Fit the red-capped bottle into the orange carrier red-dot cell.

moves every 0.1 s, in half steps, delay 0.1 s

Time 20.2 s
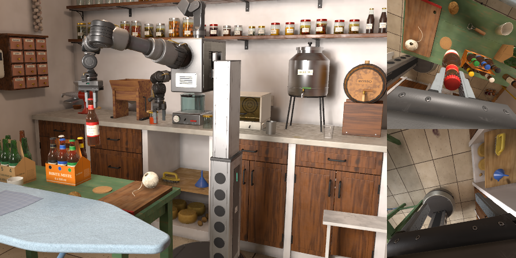C509 R445598902500600500541500591110e495516931 L375549724501600500406501533030e402465673

L425446572e465452591
L421462578e461468599
L419476582e461480605
L421494580e462494609
L420504579e464506613
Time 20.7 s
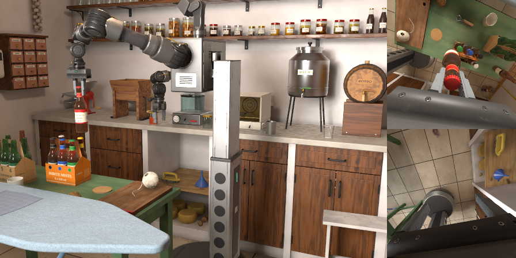C509 R445598902500600500541500591110e495516931 L356538742501600500406501533030e393454696

L428514570e471514605
L441518557e477518590
L460516539e485516565
L477510523
L491502507
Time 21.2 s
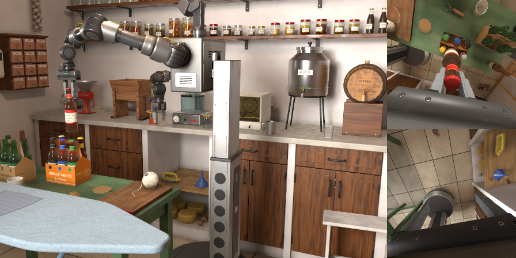C509 R445598902500600500541500591110e495516931 L340541759501600500406500533030e387457720

hold
hold
hold
L503496500
L503502500
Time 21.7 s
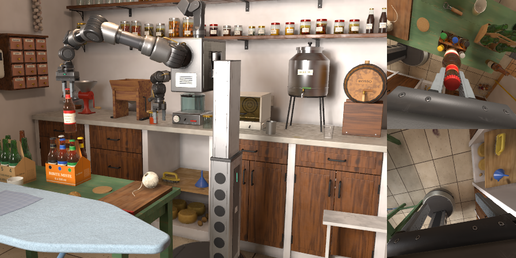C509 R445598902500600500541500591110e495516931 L338542760500600500406500533030e386458722

L503510498
L502526496
L502544496
L503562498
L502576499
